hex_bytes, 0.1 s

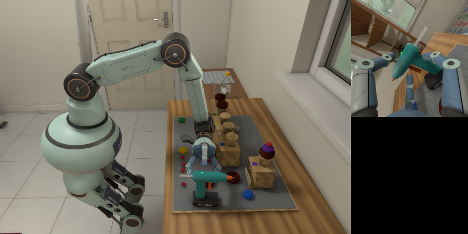R 81 607 565, -9 5 -99, -1 100 5, 66, tips 0 -41 146, 36 20 146, -35 21 146. Base. Camera 1487, -2 56 83, 100 3 0

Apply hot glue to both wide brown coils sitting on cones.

80280884C8008008008BE80081B8007E57F280081B7EB800800800800
